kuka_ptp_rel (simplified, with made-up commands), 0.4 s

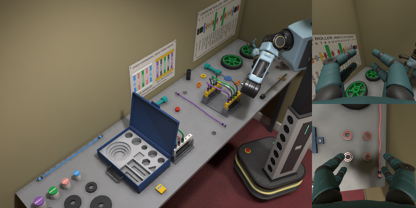R joints 11 50 -40 105 32 -63 102, 465 -260 95, 39 4 -92, 46 -87 16, 86, tips 19 -51 131, 19 51 131, -19 51 131, -19 -51 131. L joints -34 39 -28 132 51 25 39, 376 92 332, 86 -46 22, -43 -89 -18, 34, tips 19 25 132, 19 -25 131, -19 -25 131, -19 25 131. Torso joints 817. Base. Camera -1104 1297 1447, 69 -23 -68, -32 -95 0

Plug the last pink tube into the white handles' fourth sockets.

R: PTP_REL {A1 5.69, A2 -0.91, A3 0.22, A4 -11.29, A5 12.69, A6 -9.11, A7 -10.37}
R: GRIP(86.6)
L: PTP_REL {A1 0.08, A2 0.12, A3 0.01, A4 -0.12, A5 0.00, A6 0.11, A7 0.18}
L: GRIP(33.9)
